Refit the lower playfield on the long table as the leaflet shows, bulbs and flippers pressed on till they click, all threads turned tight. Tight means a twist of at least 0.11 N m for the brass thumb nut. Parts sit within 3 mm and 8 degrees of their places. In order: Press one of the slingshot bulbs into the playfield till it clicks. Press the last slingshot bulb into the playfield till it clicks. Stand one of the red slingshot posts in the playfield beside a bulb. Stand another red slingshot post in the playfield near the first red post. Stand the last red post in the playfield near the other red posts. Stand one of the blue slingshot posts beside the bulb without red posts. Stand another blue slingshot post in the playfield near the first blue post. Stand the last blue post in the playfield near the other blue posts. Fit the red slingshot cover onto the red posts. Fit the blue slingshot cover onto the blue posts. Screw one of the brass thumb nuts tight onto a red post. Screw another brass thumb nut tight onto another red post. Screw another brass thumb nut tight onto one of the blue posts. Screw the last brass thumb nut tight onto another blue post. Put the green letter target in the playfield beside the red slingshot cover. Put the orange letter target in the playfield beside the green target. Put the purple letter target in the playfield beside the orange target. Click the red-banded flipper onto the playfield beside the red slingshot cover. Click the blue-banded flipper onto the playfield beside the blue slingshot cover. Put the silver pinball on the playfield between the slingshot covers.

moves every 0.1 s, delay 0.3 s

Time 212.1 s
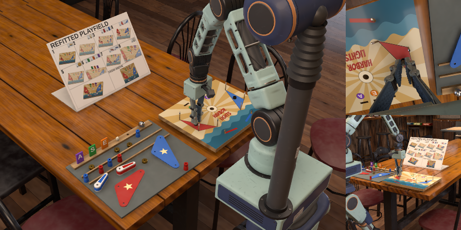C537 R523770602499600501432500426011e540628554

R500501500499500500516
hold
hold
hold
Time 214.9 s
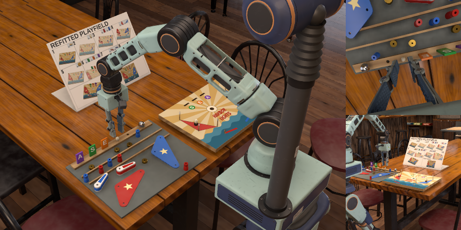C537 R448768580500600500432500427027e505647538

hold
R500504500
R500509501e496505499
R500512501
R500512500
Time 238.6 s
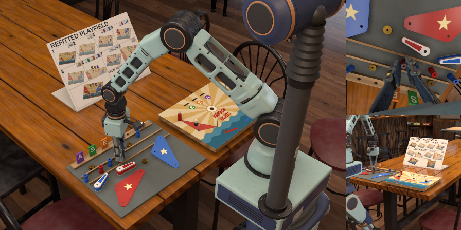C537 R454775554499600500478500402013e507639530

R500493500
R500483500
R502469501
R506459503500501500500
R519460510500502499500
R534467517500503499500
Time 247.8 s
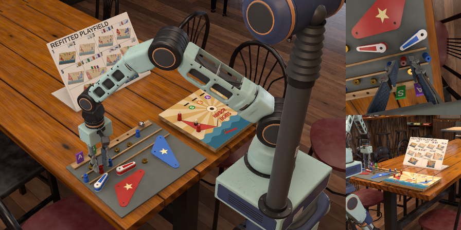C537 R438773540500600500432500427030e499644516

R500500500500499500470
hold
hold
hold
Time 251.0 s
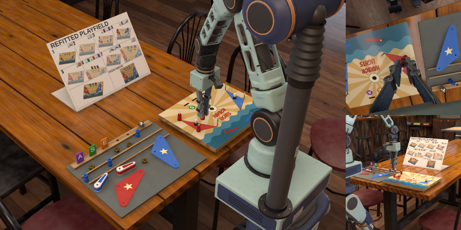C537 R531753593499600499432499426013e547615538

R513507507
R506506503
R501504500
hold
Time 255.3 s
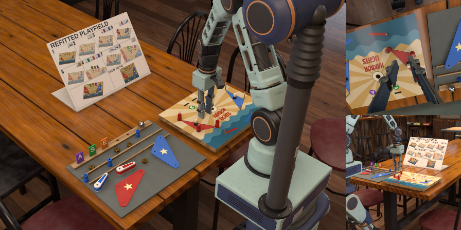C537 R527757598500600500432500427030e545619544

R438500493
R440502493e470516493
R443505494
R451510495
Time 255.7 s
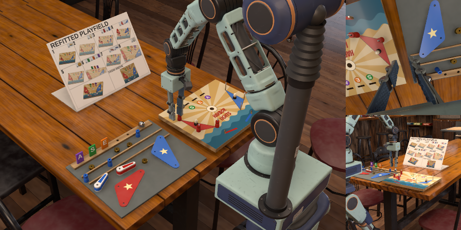C537 R500757594500600500432500427030e532624541

R462514496
R474518497
R485520499
R494516500
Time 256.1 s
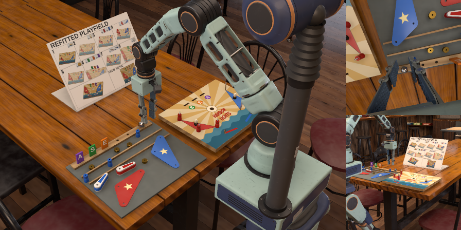C537 R475759591501600499432500427030e519633540

R498510500
R500504500
hold
hold
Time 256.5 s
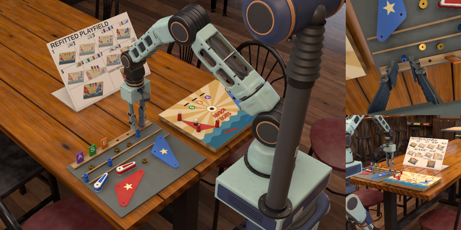C537 R467767590500600499432500427030e513640541

R500505500
R499510500
R499513500500501500500
R500513500
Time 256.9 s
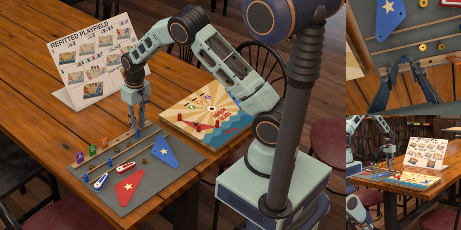C537 R467768590500600500432500427030e513640541

R500509500
R500506500
hold
hold
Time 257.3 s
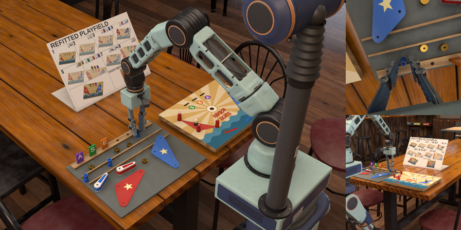C537 R467773590500600500431500427030e511643543

R500500500500500500470
hold
hold
hold
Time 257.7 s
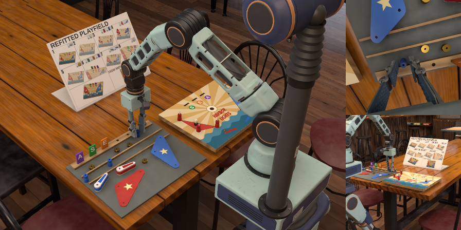C537 R467775590500600500431500427030e511644543

hold
hold
hold
hold
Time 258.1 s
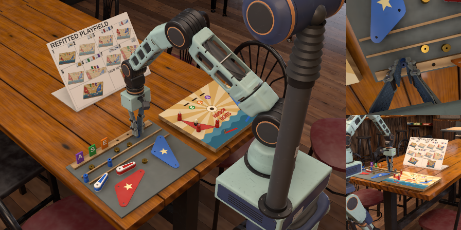C537 R467775590500600500431500427013e511644543

R500493500
R500484500
R501471501
R504462503
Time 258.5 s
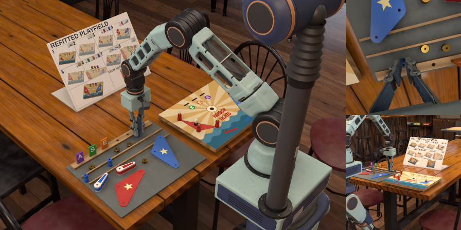C537 R467775590500600500431500427013e511644543

R514461511
R526466520
R537479529
R544489535
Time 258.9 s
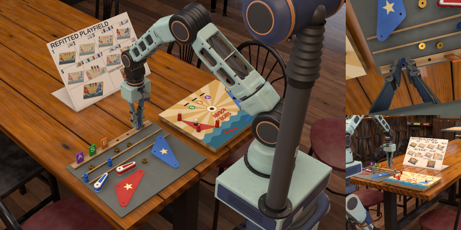C537 R467763590499600500431499427013e514638540

R548497538
R548499538
R546500537
R547500538
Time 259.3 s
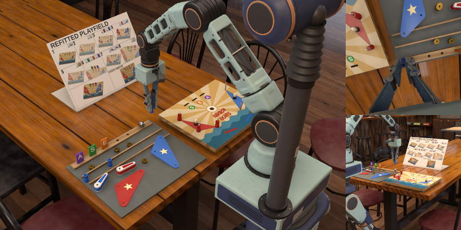C537 R482753602499600500431499427013e524631544

R548501538
R547501537
R548501537e517510520
R547500538
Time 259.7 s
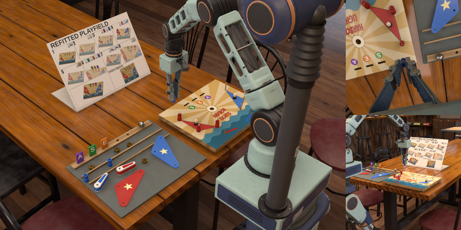C537 R503752620499600500431499427013e533632554

R547500538
R547500537
R545501535
R542502533
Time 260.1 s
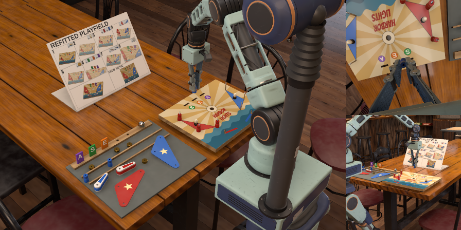C537 R524753636499600499432499427013e542637564

R537503529
R532503525
R525505520
R518507515
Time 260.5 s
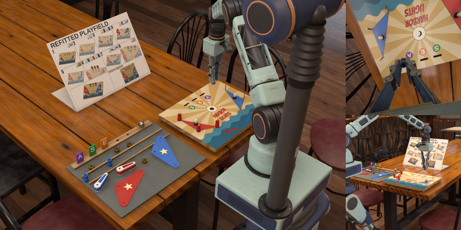C537 R544753652499600499432499427013e552645574

R511507509
R504506504
hold
R500501501
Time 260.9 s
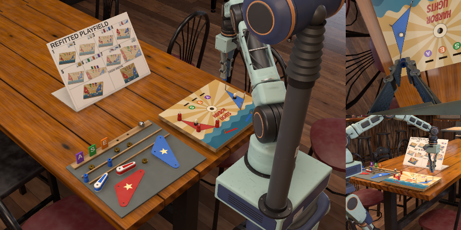C537 R555755662499600500431499427013e558653580

hold
hold
R500501499
R500502499
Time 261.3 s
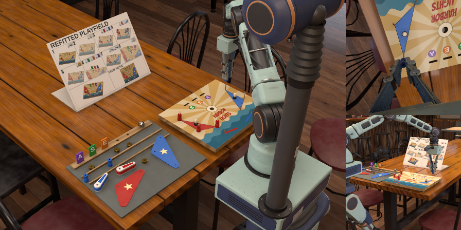C537 R556757663500600500432500427013e559655581

R499503499
R499505499
R500507500
R500508500
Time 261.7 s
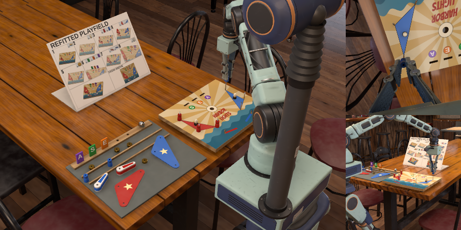C537 R556757663499600500432500427013e559655581

R500508500
R500508500
R500508500
R500507500
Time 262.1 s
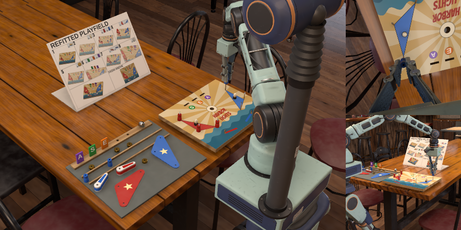C537 R556760663499600500432500427013e559656582

hold
R500501500
hold
hold
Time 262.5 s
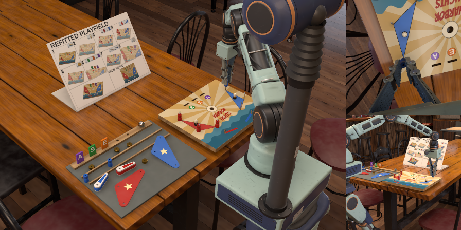C537 R556764663500600500431500427013e558658582

R500504500
R500509500
R500511500
R500510500
R500508500
R500505500
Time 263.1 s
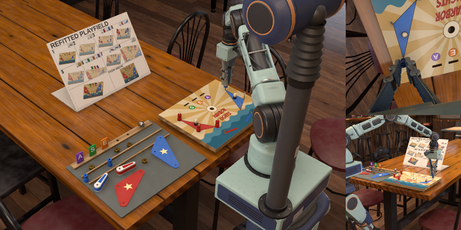C537 R556766663500600500431500427013e558659583

hold
R500500500500500500517
R500500500
hold
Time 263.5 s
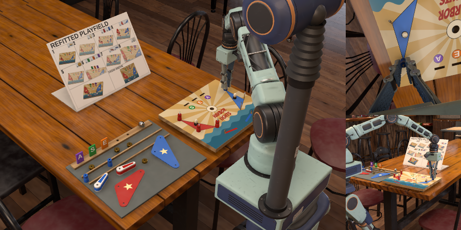C537 R556769663500600500431500427013e558660584

hold
hold
hold
R500493500
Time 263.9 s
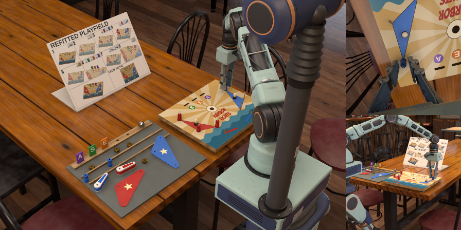C537 R556769663500600500431500427030e558661584

R500485500
R499478498
R495476494
R484480484
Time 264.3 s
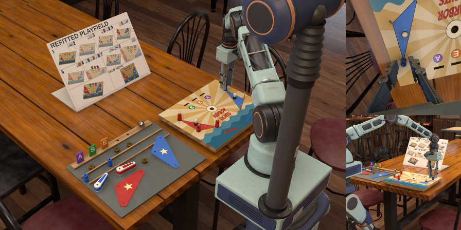C537 R556767663499600500431500427030e558660583

R472487473
R461493463
R457496458
R456498456e474476473
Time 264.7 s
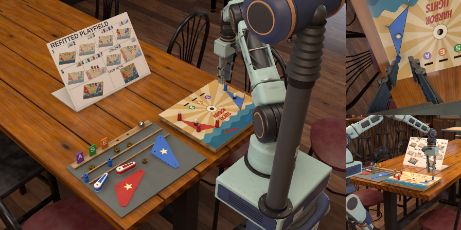C537 R551758658499600500431500427030e557652579

R455500456e474479473
R456500457
R456500456
R456500456
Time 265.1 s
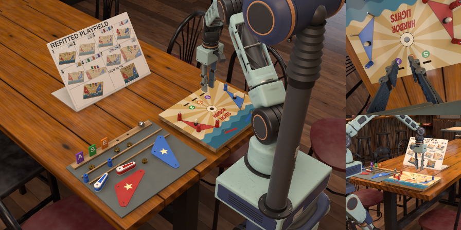C537 R533757639500600501431500427030e547639568

R456499457
R456499456
R456500456
R455500456
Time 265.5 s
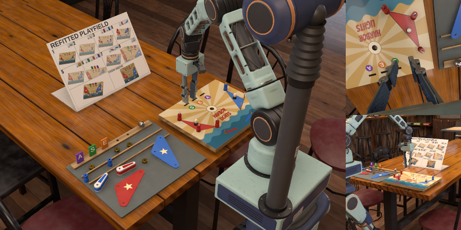C537 R513757619500600500431500427030e537632556

R455500456
R455500456
R456500457500499500500
R456500456
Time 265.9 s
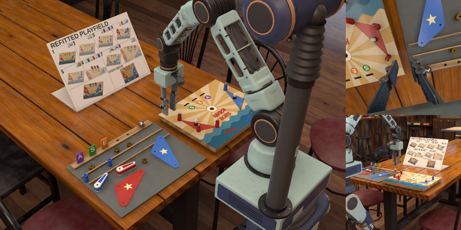C537 R494756599500600500431500427030e529628545

R456500456
R455500456
R456500457e481506476
R457502458e480509476
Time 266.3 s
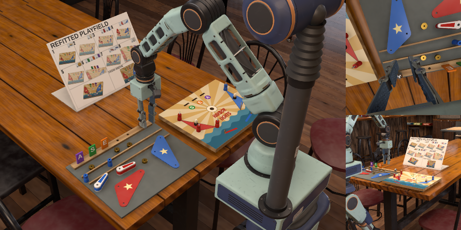C537 R475756579500600500432500427030e521627534

R459506461500500501500
R466512467
R473516474
R482519483
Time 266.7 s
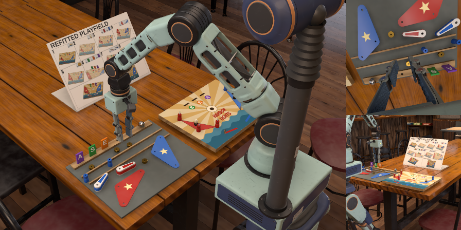C537 R455757560500600500432500427030e513630523

R491520490
R496516496
R499510499
R500505500
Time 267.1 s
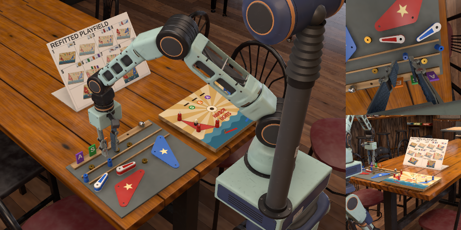C537 R445765550500600500432500427030e505637518

hold
hold
R501504500
R501509500
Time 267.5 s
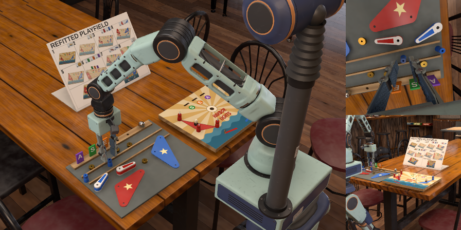C537 R445769549500600500432500427030e503640518

R501512500
R500512500
R500509500
R500506500
hold
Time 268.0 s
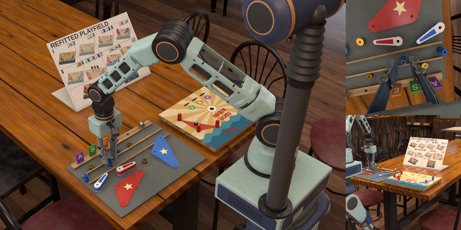C537 R445772549500600500432500427030e502641519

hold
R500500500500500500470
hold
hold
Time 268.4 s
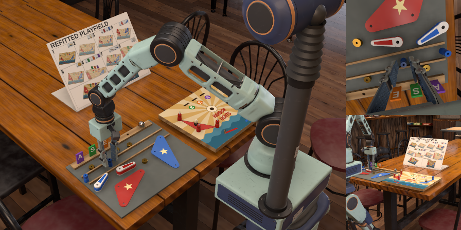C537 R445775549500600500432500427030e501643519

hold
hold
hold
hold
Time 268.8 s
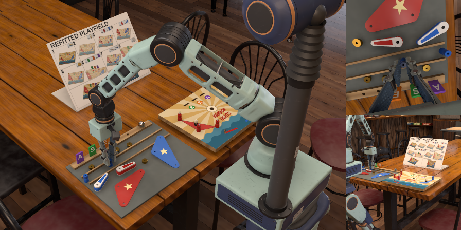C537 R445775549500600500432500427014e501643519

hold
R500493500
R500484500
R501470501
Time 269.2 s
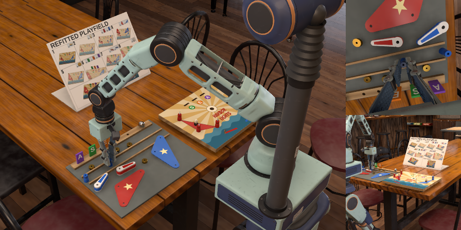C537 R445775549500600500432500427014e501643519

R505460503
R516458512
R529465521
R541479529
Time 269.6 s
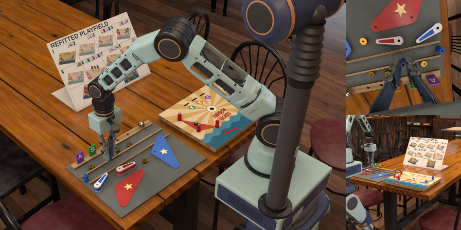C537 R445765549499600500432500427014e504639518

R547490534
R550497537
R551500537
R551501537
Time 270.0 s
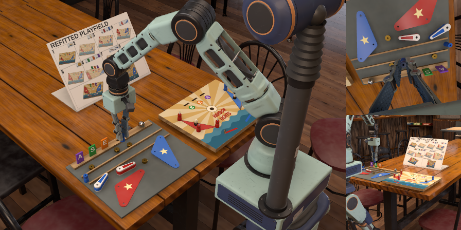C537 R459752559499600500432500427014e515627520

R550500536
R550500536
R550500537e517497516
R549501536e516499517
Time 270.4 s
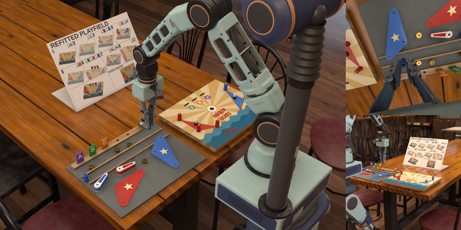C537 R482752576499600500432499427014e525622529

R550501536e517500519
R551500536
R550500536
R549500536
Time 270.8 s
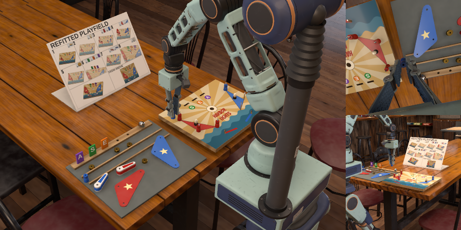C537 R503752593499600500432499427014e534621537

R550501537500500499500
R551500537
R550500537
R549500536
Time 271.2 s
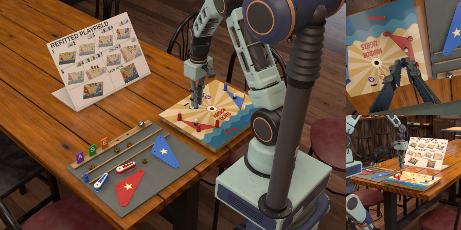C537 R525752609499600500432500427014e542622546

R549501536
R548501535
R546501533
R540502529
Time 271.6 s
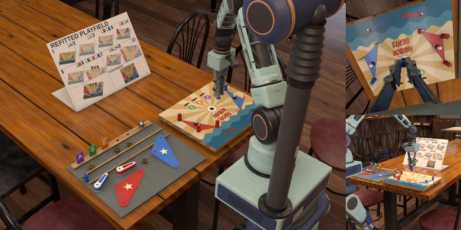C537 R548752626500600500432499427014e551626557

R534503525
R526505519
R519506515
R511507509
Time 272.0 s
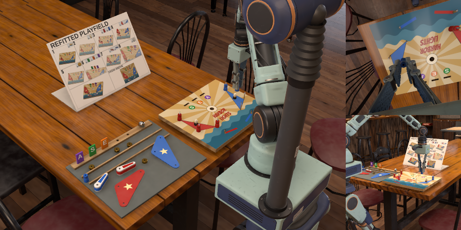C537 R567753640499600500432499427014e560633567

R505507504500500500500
hold
R500501500
hold
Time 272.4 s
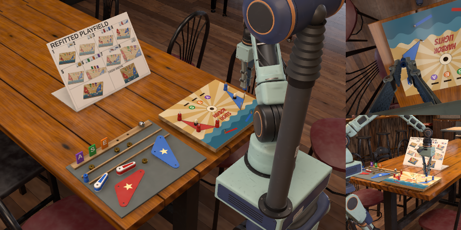C537 R574756646500600500432500427014e565638572

hold
R501501500
R501503500e497502501
R501505500
R500506500
